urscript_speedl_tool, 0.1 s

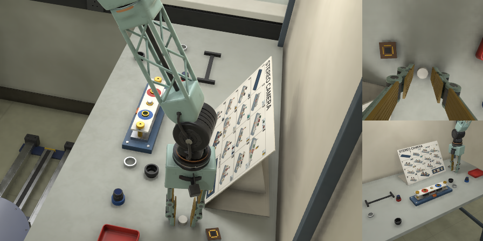R 84 1025 745, 0 100 0, -100 0 1, 42. Base. Camera 1851, 5 67 74, 100 -8 0

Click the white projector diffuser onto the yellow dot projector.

speedl(in_tool([0.000, -0.001, 0.003, 0.00, 0.00, 0.00]), a=5)
rq_move(252)
set_base([0.000, 0.000, 0.00])
